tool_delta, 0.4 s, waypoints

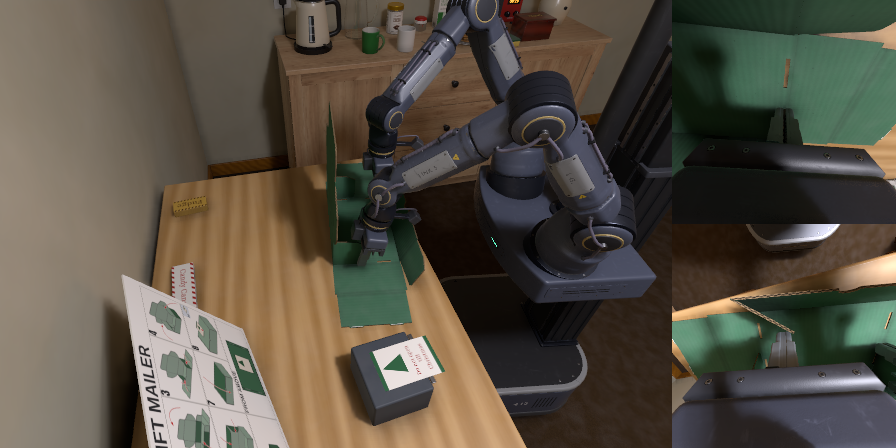R 107 689 871, 0 100 0, 7 0 -100, 0. L 56 742 669, -21 98 -2, 8 0 -100, 2. Base. Camera 758, -1 68 73, 100 1 0

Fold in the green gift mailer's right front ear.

R477444453489496499500 L501500511500500501498 B500500500
